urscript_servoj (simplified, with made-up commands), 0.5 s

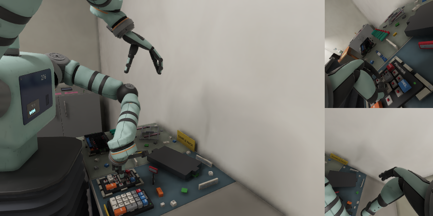R joints 136 47 -88 111 -114 96 -116, 405 3 1225, 0 0 -100, 100 0 0, 81, tips 13 -10 103, 18 89 104, 3 90 105. L joints 77 13 -92 90 136 -131 -100, 313 29 826, 2 0 -100, 43 -90 1, 5, tips 14 -26 90, 15 -49 92, 6 -38 54. Torso joints 275. Base. Camera 390 -612 1297, 12 95 -30, 99 -12 2
right: servoj([2.3717, 0.8253, -1.5287, 1.9411, -1.9908, 1.6763, -2.0285])
right: rq_move(0)
right: set_thumb([0.013, -0.010, 0.103])
right: set_index([0.018, 0.089, 0.104])
right: set_middle([0.003, 0.090, 0.105])
left: servoj([1.3518, 0.2268, -1.6060, 1.5728, 2.3814, -2.2928, -1.7501])
left: rq_move(238)
left: set_thumb([0.014, -0.026, 0.090])
left: set_index([0.015, -0.049, 0.092])
left: set_middle([0.006, -0.038, 0.054])
set_torso([0.275])
set_base([0.000, 0.000, 0.0000])

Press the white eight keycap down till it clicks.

left: servoj([1.3784, 0.2154, -1.6082, 1.5747, 2.3830, -2.2892, -1.7291])
left: rq_move(200)
left: set_thumb([0.014, -0.018, 0.091])
left: set_index([0.014, -0.059, 0.092])
left: set_middle([0.006, -0.036, 0.060])
set_base([0.000, 0.000, 0.0001])
